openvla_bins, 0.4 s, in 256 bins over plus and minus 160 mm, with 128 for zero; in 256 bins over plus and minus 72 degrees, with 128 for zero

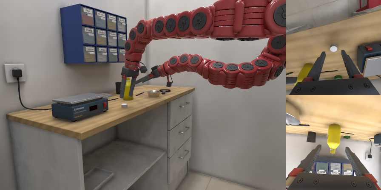R -15 -77 1124, -82 35 46, -44 16 -89, 80. L -81 -1 964, -19 92 33, -64 14 -76, 52. Camera 1025, -1 -99 -17

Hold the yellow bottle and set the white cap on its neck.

128 128 129 128 128 128 255 128 129 129 128 128 128 166
